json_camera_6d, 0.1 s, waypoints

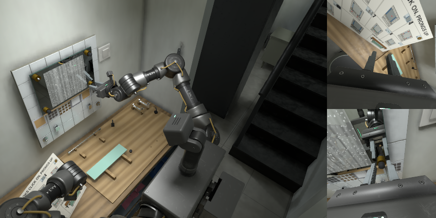R -368 -126 1283, -81 -23 54, 58 -52 63, 30. L -418 355 1069, -39 40 83, -9 -92 39, 30. Base. Camera 1315, 12 -70 -70
{"right": {"position": [-0.368, -0.126, 1.283], "rotation": [-0.140, -0.820, -0.555, 0.575, -0.524, 0.628], "gripper": 0.030}, "left": {"position": [-0.418, 0.355, 1.069], "rotation": [-0.916, -0.076, -0.395, -0.093, -0.915, 0.392], "gripper": 0.030}, "base": [0.000, 0.000, 0.000]}

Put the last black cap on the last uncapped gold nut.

{"right": {"position": [-0.368, -0.126, 1.282], "rotation": [-0.142, -0.823, -0.550, 0.582, -0.518, 0.627], "gripper": 0.030}, "left": {"position": [-0.418, 0.355, 1.069], "rotation": [-0.916, -0.076, -0.395, -0.093, -0.916, 0.391], "gripper": 0.030}, "base": [0.000, 0.000, -0.001]}
